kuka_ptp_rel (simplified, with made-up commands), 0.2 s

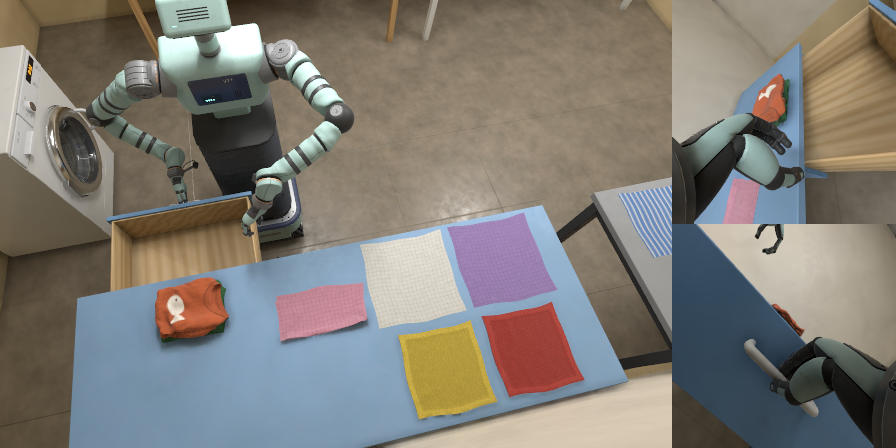R joints -12 55 -58 114 -64 -69 140, 273 -259 707, 61 2 -79, 79 1 61, 0, tips 14 33 103, 17 46 105, 4 45 105. L joints 91 47 -87 97 87 -46 33, 537 26 922, 4 3 -100, -58 82 0, 29, tips 13 -19 104, 18 -61 105, 4 -61 105. Torso joints 238. Base. Camera 1148 167 2147, -42 9 -90, 21 98 0

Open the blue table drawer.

R: PTP_REL {A1 -0.23, A2 0.02, A3 -0.04, A4 0.03, A5 -0.23, A6 -0.12, A7 0.16}
L: GRIP(29.3)
